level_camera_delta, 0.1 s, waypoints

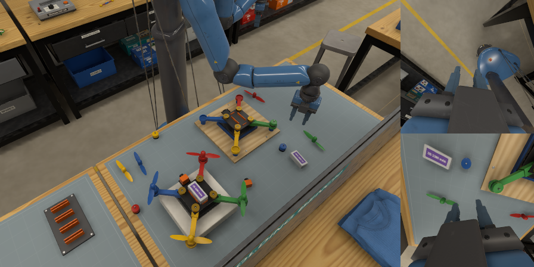R 395 808 717, -1 100 0, -89 -1 45, 41. L 326 810 1458, 0 100 0, -20 0 -98, 33. Base. Camera 1720, 0 78 62, 100 0 0

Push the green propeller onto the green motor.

R527500491500466499500 L500500500500500500500 B500500500
